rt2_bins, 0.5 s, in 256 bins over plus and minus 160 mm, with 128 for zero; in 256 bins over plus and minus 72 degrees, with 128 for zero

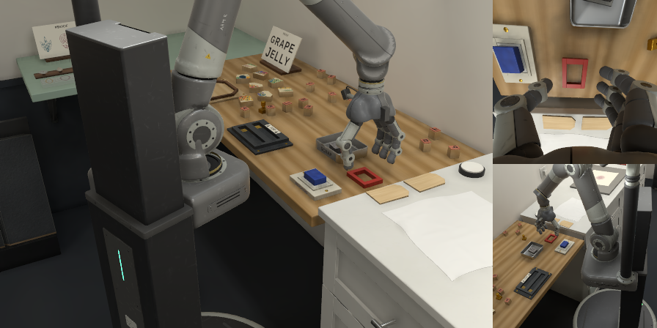R 442 -209 889, 2 -1 -100, 95 -31 2, 83, tips 0 -54 176, 30 52 178, 0 52 178, -30 52 178. Base. Camera -615 -887 1539, 60 64 -48, 71 -70 -3

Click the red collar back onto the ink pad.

0 128 128 101 128 128 127 139 128 134 128 128 121 128 128 122 128 128 121 128 128 128 128
